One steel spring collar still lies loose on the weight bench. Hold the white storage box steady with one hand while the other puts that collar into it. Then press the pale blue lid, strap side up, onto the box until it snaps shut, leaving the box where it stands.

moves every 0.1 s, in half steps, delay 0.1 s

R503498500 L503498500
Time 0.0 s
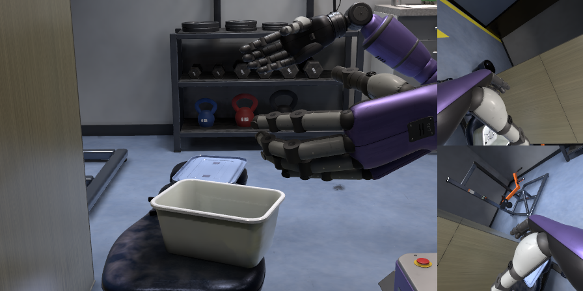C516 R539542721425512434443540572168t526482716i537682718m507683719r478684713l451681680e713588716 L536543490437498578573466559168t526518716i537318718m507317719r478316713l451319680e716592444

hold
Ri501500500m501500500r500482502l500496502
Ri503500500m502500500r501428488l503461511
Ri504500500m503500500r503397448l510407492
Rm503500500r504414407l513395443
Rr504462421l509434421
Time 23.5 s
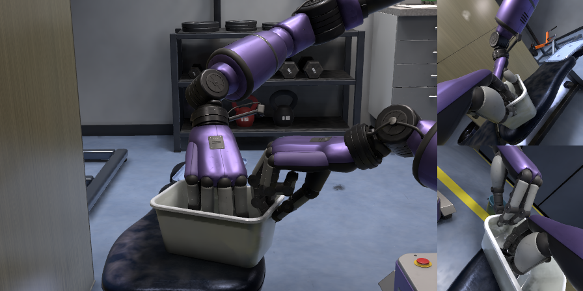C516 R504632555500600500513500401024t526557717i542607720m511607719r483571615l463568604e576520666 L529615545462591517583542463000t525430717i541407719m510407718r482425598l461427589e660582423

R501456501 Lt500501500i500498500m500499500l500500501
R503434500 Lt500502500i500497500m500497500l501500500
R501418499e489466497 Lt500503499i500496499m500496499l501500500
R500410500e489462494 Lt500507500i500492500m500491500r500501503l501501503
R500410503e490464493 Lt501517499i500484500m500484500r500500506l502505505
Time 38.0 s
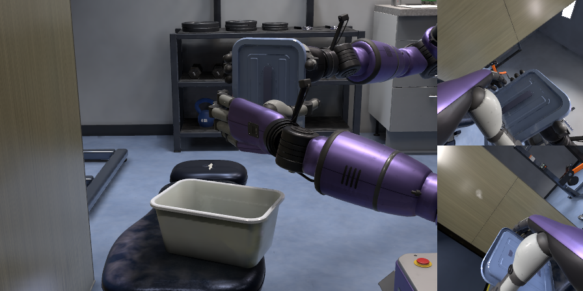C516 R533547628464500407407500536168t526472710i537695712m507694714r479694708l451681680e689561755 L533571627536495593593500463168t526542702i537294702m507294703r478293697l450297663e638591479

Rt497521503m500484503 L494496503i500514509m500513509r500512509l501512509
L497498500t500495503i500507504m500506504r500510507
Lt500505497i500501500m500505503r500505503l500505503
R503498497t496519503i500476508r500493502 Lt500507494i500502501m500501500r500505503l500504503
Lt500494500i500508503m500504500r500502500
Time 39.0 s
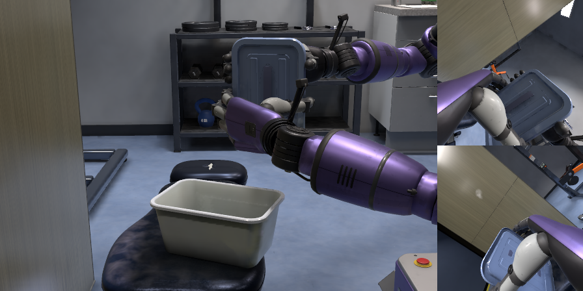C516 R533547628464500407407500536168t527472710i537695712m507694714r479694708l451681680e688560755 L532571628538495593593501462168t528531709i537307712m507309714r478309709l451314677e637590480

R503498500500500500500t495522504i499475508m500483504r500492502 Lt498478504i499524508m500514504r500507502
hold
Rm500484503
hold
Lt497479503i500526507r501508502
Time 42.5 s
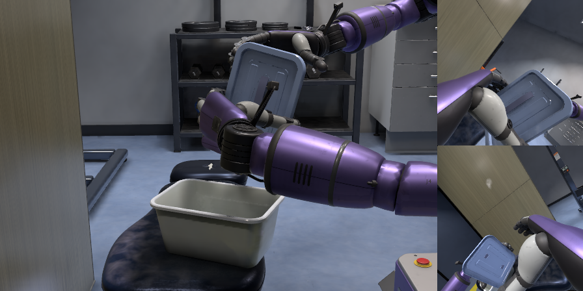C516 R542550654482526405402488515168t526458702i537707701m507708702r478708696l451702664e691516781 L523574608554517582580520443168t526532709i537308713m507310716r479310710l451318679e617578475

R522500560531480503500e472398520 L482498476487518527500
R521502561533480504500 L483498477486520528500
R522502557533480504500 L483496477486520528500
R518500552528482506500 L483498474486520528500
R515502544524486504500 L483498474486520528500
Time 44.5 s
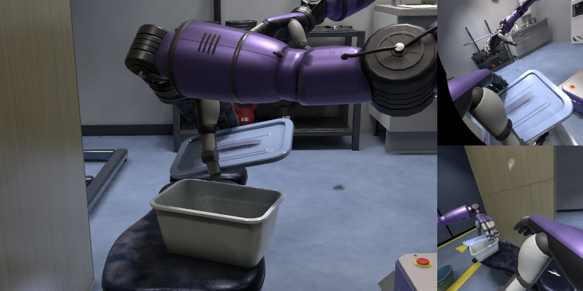C516 R549554677504563423403483482168t526458702i537707701m507708702r478708696l451702664e687483787 L501589572527596512479518404168t526532708i537309714m507310716r478311711l451318679e576528481

L482534450489520528500
L483534455490518527500
L486530460490516521500
L489522469493512516500
L493510482496508510500
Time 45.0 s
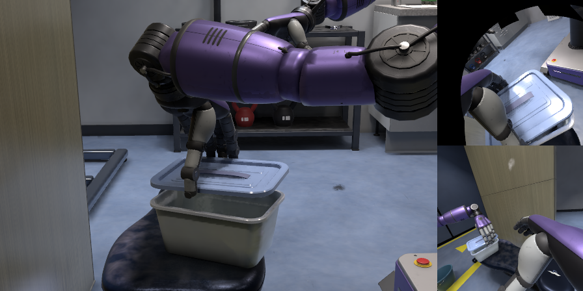C516 R549554677504563423403483482168t526458702i537707701m507708702r478708696l451702664e687483787 L494600559504600500460501408168t527532708i537309714m507311716r479311711l451318679e576528475

L500502492
R506498503
hold
hold
hold
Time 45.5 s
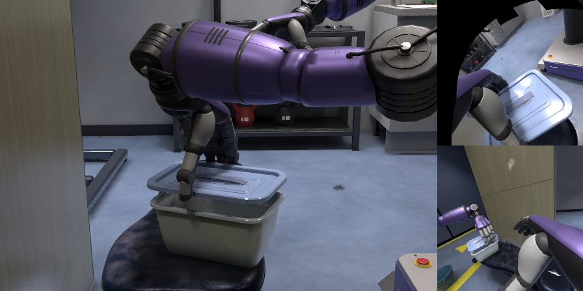C516 R549554677504563423403483482168t526458702i537707701m507708702r478708696l451702664e687483787 L493601557502600498458499409168t527532708i537309714m507311716r479311711l451318679e576528474

hold
hold
R507496501
hold
hold
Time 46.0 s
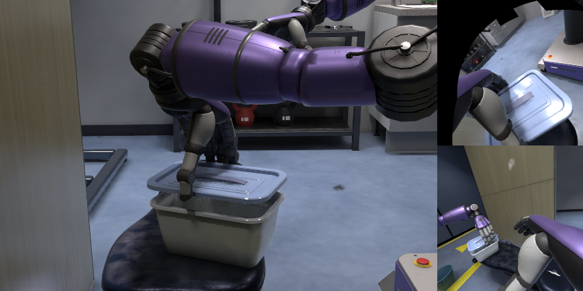C516 R549553677504563423403483482168t526458702i537707701m507708702r478708696l451702664e687483787 L494601557502600498458499409168t527532708i537309714m507311716r479311711l451318679e576528474

hold
L503502500
R506498503 L503510500
L503522500503500500500
L503528500504498499500
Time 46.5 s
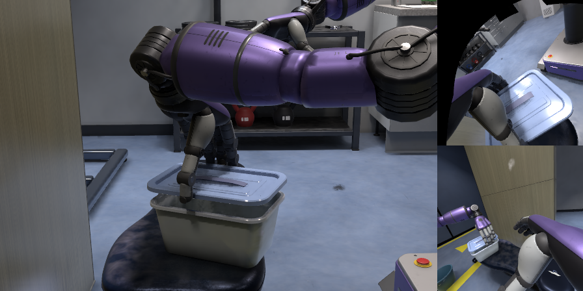C516 R549553677504563423403483482168t526458702i537707701m507708702r478708696l451702664e687482787 L493602557502600498458499409168t527532708i537309714m507311716r479311711l451318679e576528474

L503528500
L503522500
L503516500
L503512500
L501512499
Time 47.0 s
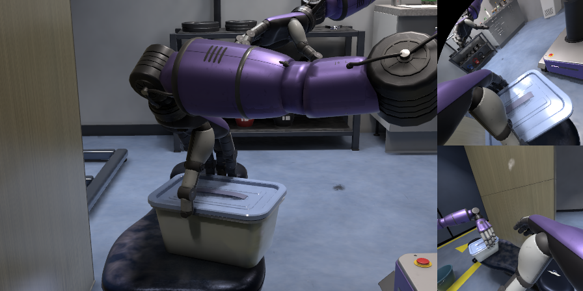C516 R549553677503563423403483482168t526458702i537707701m507708702r478708696l451702664e687482787 L493609557503600501459502409168t527532708i537309714m507311716r479311711l451318679e577531476

L503510500
L504506499
L504502499t497482503i500527507m500511501r500512503
hold
hold
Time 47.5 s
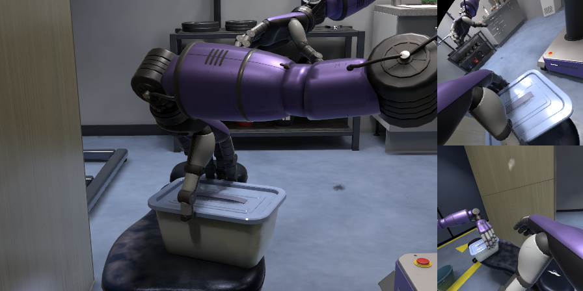C516 R549553677504563423403483482168t526458702i537707701m507708702r478708696l451702664e687482787 L493612557502600499459500409168t527532708i537309714m507311716r478311711l451318679e578532477

L503500497
hold
hold
L503504497
L503506497
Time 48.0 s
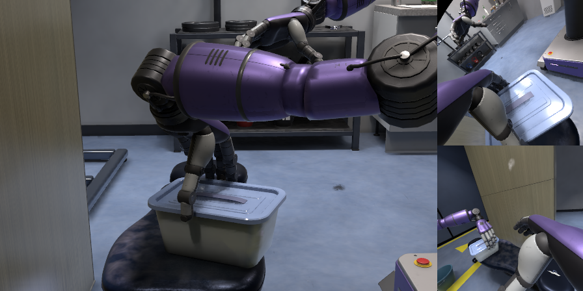C516 R549553677504563423403483482168t526458702i537707701m507708702r478708696l451702664e687482787 L493612557502600499458500409168t527533708i537310714m507311716r478312711l451318679e578532477

L504510499
L504514499
L503518497
L504522496
L506526497t499472507i499519506m500510502r500505501
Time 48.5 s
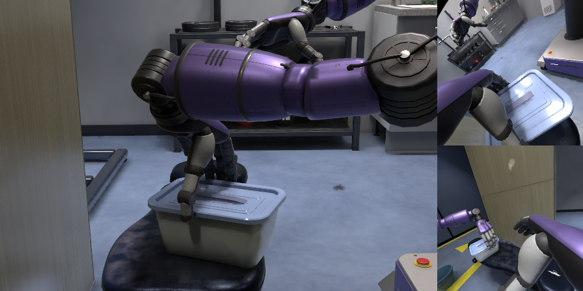C516 R549553677503563423403483482168t526458702i537707701m507708702r478708696l451702664e687482787 L493613558502600499458500409168t528533707i538310714m507311715r479312711l451318679e578532477

L504526496
L504526496
hold
Lm500512502r500506502
Lt497476504m500512502
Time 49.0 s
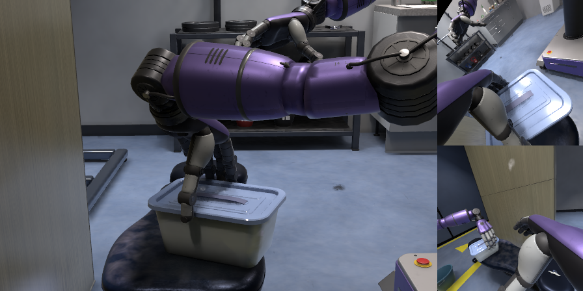C516 R549553677503563423403483482168t526458702i537707701m507708702r478708696l451702664e687483787 L493613557501600498458499409168t530530710i537306713m507309715r478309710l451318679e577531478

Lt504481504i499516505m500509501r500505501
L508524500t497494502i500506502m500503501r500502500
L508520500t500501499i500500499m500499500r500500499l500499499
L508512500t499503498i500499499m500499499r500498499l500498498
L507504501506498497500t500503497i500497498m500497497r500497498l500496497
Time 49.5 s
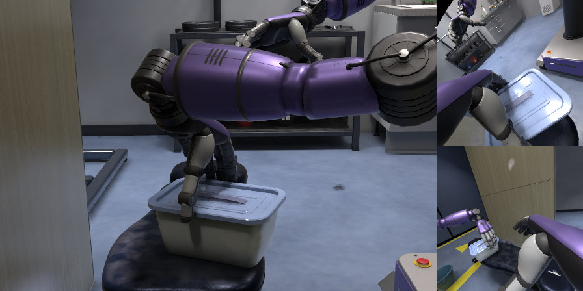C516 R549554677504563423403483482168t526458702i537707701m507708702r478708696l451702664e687482787 L493614557501600498458499409168t530532709i537304711m507307715r478308708l451318679e577531478

L504490501t498503498i500497498m500495497r500496497l500495497
L504484501t506510493i500488490m500488490r500492492l500483488e489478523
Lt498511493i500488490m500488490r500492492l500484488
R506500503 L503494497t496508493i500493493r500490492l500488490
L503486497t494502498i500500499r500492495l500494495
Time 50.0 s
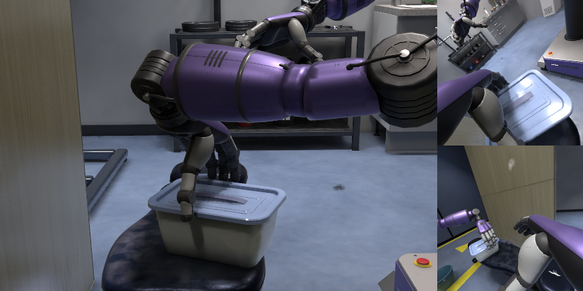C516 R549553677503563423403483482168t526458702i537707701m507708702r478708696l451702664e687482787 L493612557502600500458501409168t531542702i537292701m507294704r478299700l451301666e577531476

L503474500
L504456501t503500500
L507444499501498501500
L517440494504494504500
L530446487506490506500
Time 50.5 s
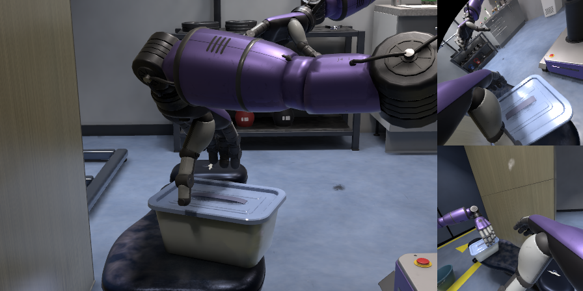C516 R549553677504563423403483482168t526458702i537707701m507708702r478708696l451702664e687482787 L494602557500600501460501408168t525544701i537293701m507293702r478292696l451297664e578531472

L540456483508486509500
L545466480510484510500
L548470478511486509500
L554468478513484510500e548536427
L558464476514482511500
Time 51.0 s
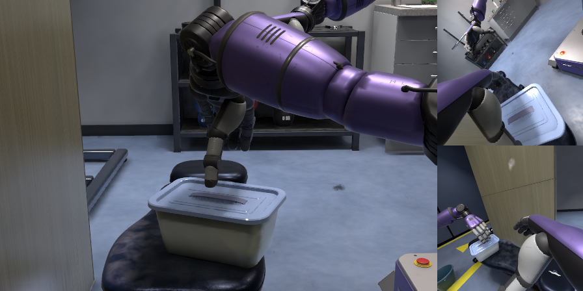C516 R549553677504563423403483481168t526458702i537707701m507708702r478708696l451702664e687483787 L505591553487599506474502403168t525544701i537293701m507293702r478292696l451297664e589541448

L565462475514480511500
L571460472514480514500
L574460472515480516500
L572460474514480514500
L561466479511484511500
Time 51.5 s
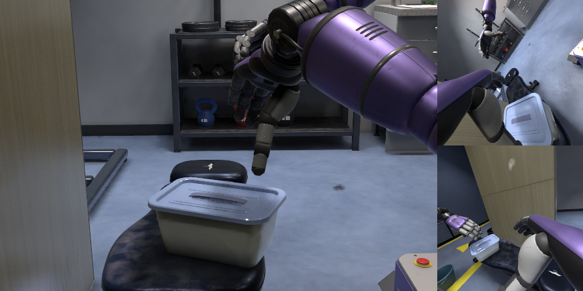C516 R549553677504563422403483481168t526458702i537707701m507708702r478708696l451702664e687483787 L520580547469594513494511401168t525544701i537293701m507293702r478292696l451297664e611551422

L542478486507490507500
L525490492503496503500
L510498496
hold
hold
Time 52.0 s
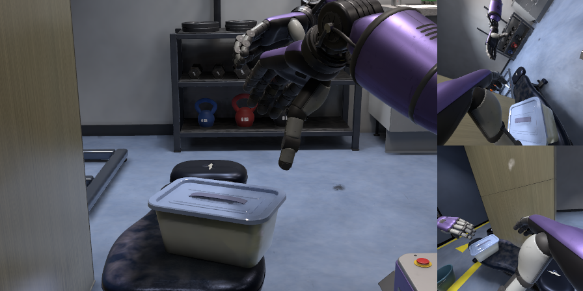C516 R549553677504563423403483482168t526458702i537707701m507708702r478708696l451702664e687483787 L529574544459590515503518402168t525544701i537293701m507293702r478292696l451297664e625554411

L500498500499500499500
hold
hold
hold
hold
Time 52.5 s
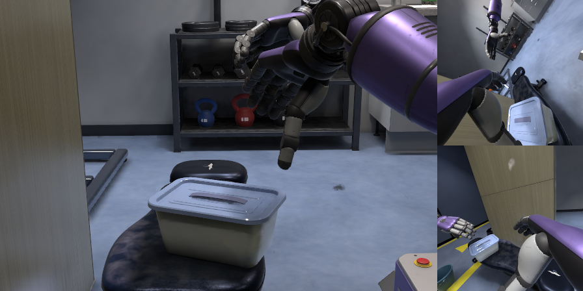C516 R549554677504563423403483482168t526458702i537707701m507708702r478708696l451702664e687482787 L529574544460591515503517402168t525544701i537293701m507293702r478292696l451297664e623554412

L501502499
hold
hold
hold
hold
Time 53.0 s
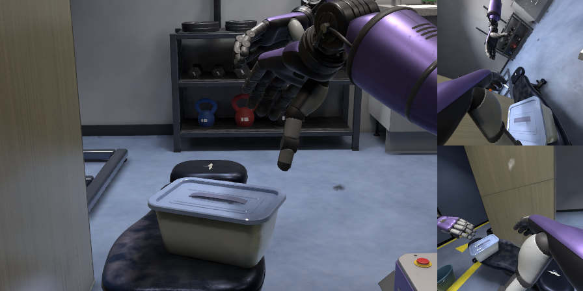C516 R549553677504563423403483482168t526458702i537707701m507708702r478708696l451702664e687482787 L529575544460591515503517402168t525544701i537293701m507293702r478292696l451297664e624554412

hold
hold
hold
hold
hold
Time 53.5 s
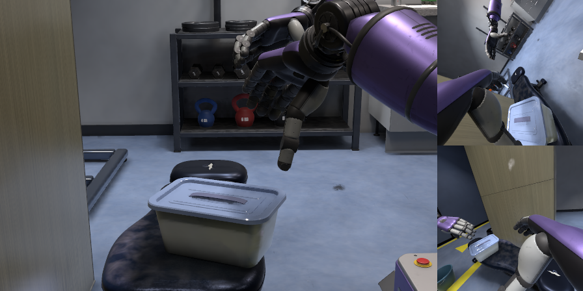C516 R549553677504563423403483482168t526458702i537707701m507708702r478708696l451702664e687482787 L529575544460591515503517402168t525544701i537293701m507293702r478292696l451297664e624554412

hold
hold
hold
hold
hold
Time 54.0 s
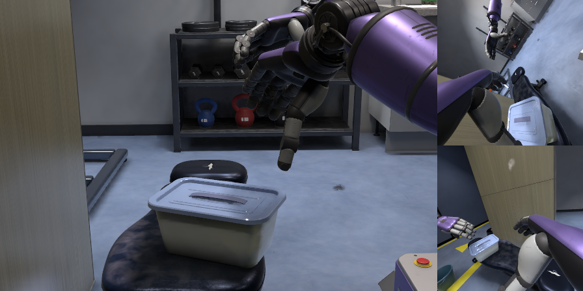C516 R549553677504563423403483482168t526458702i537707701m507708702r478708696l451702664e687482787 L529575544460591515503517402168t525544701i537293701m507293702r478292696l451297664e624554412

hold
hold
hold
hold
hold
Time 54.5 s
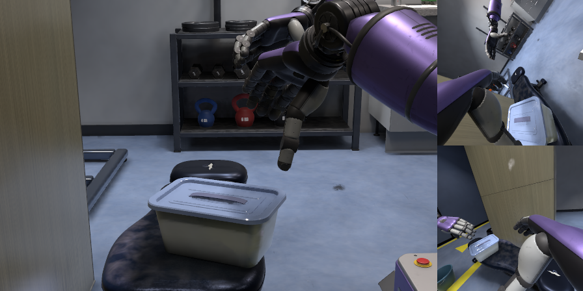C516 R549554677504563423403483482168t526458702i537707701m507708702r478708696l451702664e687482787 L529575544460591515503517402168t525544701i537293701m507293702r478292696l451297664e624554412

done
